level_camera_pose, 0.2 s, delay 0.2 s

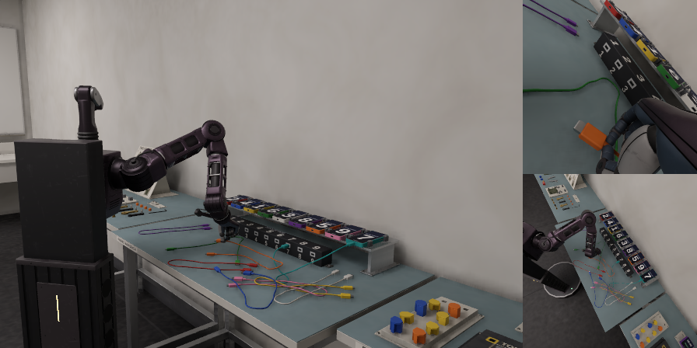R -129 532 1580, 0 100 0, 40 0 92, 0, tips 15 32 90, 16 44 91, 6 37 53, -8 35 48, -18 35 43. Base. Camera 569, 0 17 99, 100 -1 0
R468633645500600500540500592000t500500500i500500500m500500500r500500500l500500500 B500500500

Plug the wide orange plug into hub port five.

R469630644500600501555499583001t502515491i503486490r500501499l500501500
